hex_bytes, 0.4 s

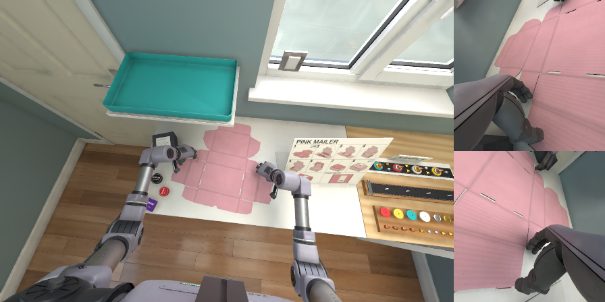R 213 838 181, 31 95 5, -74 21 64, 60, tips 15 9 125, 24 84 126, 5 84 125, -14 85 122, -36 85 109. L -222 839 270, -22 97 -6, -76 -20 -62, 62, tips 15 -8 124, 24 -85 126, 5 -85 126, -14 -86 122, -36 -86 109. Base. Head 7 69. Camera 1644, 0 93 36, 100 0 0

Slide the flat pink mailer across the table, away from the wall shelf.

95862A81A800800800601800800800800800800800800800800800800800800800A8495A814800800800598800800800800800800800800800800800800800800800800800800800800
